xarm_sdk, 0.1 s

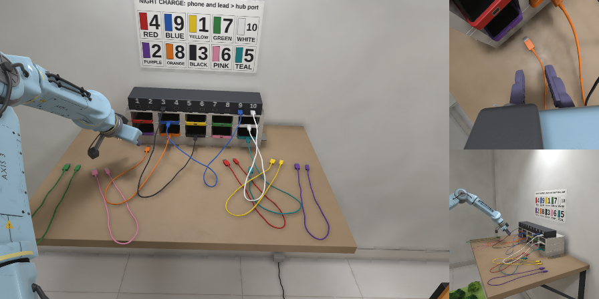R 676 304 78, 60 -5 -80, -9 -100 0, 31. Camera 15 -242 609, 78 27 -56, 36 -93 5
arm.set_servo_cartesian([676.3, 304.4, 78.4, 179.9, -37.3, -5.0])
arm.set_gripper_position(371)

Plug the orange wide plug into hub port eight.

arm.set_servo_cartesian([700.3, 301.4, 49.4, 180.0, -37.4, -4.9])
